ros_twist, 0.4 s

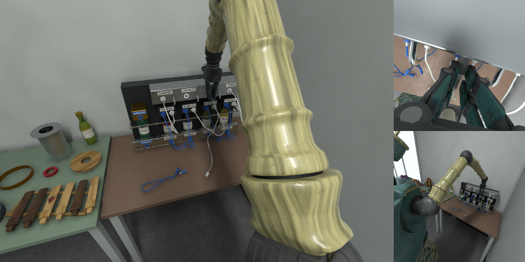R 721 -712 338, 3 -2 -100, -43 -90 1, 13. Base. Head -42 37. Camera 113 -58 762, 59 -54 -60, -67 -74 0

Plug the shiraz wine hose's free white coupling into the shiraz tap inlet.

twist: {linear: {x: 0.031, y: -0.014, z: 0.000}, angular: {x: -0.01, y: -0.04, z: 0.00}}
gripper: {position: 0.000}
cmd_vel: {linear: {x: -0.001, y: 0.000}, angular: {z: -0.002}}
head: {pan: 0.00, tilt: 0.00}
